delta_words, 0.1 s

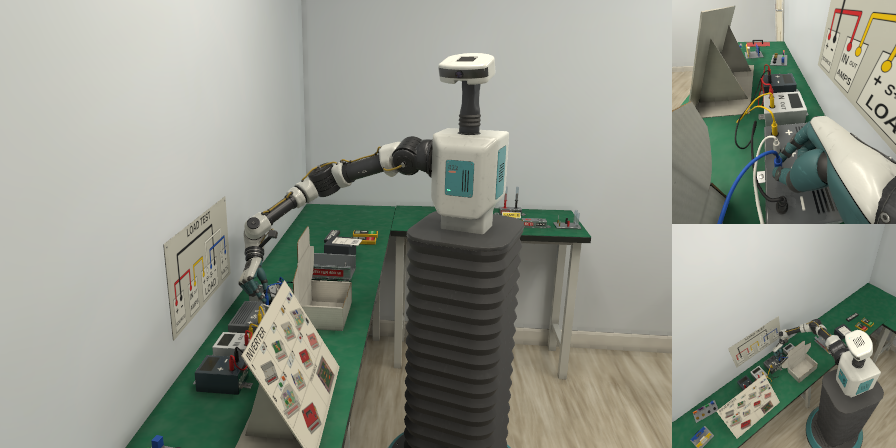R -239 815 1837, 48 82 -31, -55 0 -83, 0, tips 14 36 125, 16 57 126, 7 45 63, -10 43 56, -22 42 51. Base. Camera 920, 0 30 96, 100 1 0

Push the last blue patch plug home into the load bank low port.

R right 0 tipaway 0 close 1t502512497i502489497m500500501r500500500l500500501 B500500500
